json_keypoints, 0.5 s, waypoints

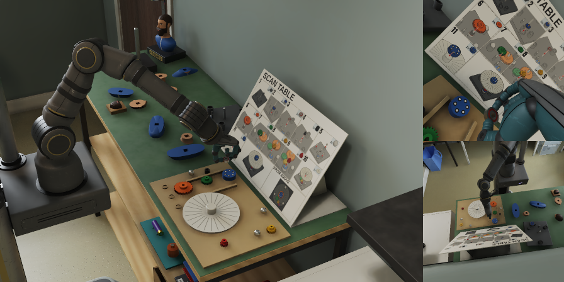R 501 -210 95, 0 0 -100, 100 -4 0, 9, tips 15 24 90, 15 54 91, 5 38 53. Base. Camera -102 -1350 1037, 36 75 -56, 90 -44 0
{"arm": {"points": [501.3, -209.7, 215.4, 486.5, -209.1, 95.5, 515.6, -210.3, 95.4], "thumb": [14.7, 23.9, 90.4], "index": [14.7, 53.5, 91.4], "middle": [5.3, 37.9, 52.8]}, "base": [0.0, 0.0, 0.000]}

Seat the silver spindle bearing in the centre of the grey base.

{"arm": {"points": [573.3, 0.3, 215.9, 563.2, 1.8, 95.9, 583.2, 0.3, 95.8], "thumb": [15.3, 30.7, 87.7], "index": [15.8, 46.8, 88.6], "middle": [5.3, 37.9, 52.7]}, "base": [0.0, -0.1, 0.000]}
